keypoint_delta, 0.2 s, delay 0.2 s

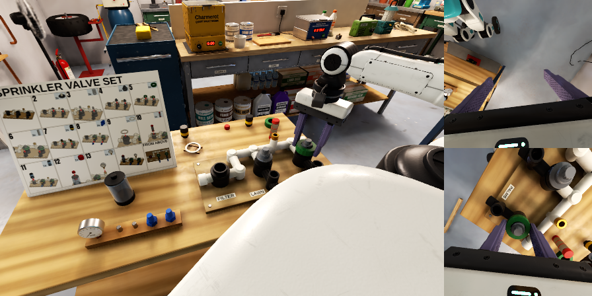R 258 406 459, 0 100 0, -72 0 70, 57. L -494 149 -244, 0 100 0, -64 0 -77, 128. Base. Head -50 42. Camera 487, 0 67 74, 100 0 0

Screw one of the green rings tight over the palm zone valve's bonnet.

R500501500444500486556500514 L500500500 B500500500 E501500
